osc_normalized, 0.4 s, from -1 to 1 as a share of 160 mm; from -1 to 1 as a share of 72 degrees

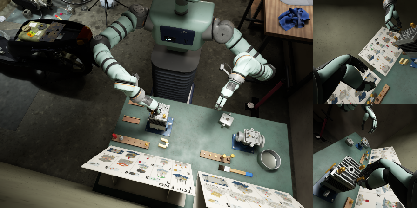R 597 -18 220, 3 1 -100, 17 99 2, 6, tips 13 31 105, 20 49 105, 6 51 105. L 508 260 242, 41 -13 -90, -86 26 -43, 37, tips 12 -14 105, 17 -64 105, 4 -64 106. Base. Camera 933 93 969, -45 -12 -89, -24 97 -1

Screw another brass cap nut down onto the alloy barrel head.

[-0.005, -0.007, -0.064, 0.012, -0.035, 0.006, 1.00, 0.000, 0.000, 0.000, 0.000, 0.000, 0.000, 0.000, 0.000, 0.000, -0.001, -0.004, 0.002, 0.000, 0.000, 0.000, 0.08, 0.000, 0.000, 0.000, 0.000, 0.000, 0.000, 0.000, 0.000, 0.000, 0.000, 0.000, 0.000]
